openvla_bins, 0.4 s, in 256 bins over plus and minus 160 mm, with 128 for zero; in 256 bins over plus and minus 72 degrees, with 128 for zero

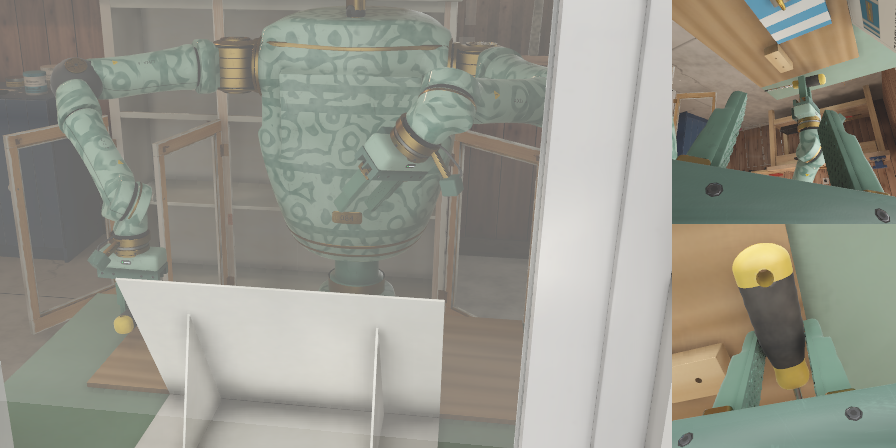R -353 157 1423, 0 94 34, -98 -6 17, 31. L 33 -32 1177, -55 62 56, -69 3 -72, 56. Base. Camera 681, 0 -94 -34

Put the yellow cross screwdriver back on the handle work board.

129 135 131 128 128 128 0 128 128 128 128 128 128 131 128 128 128
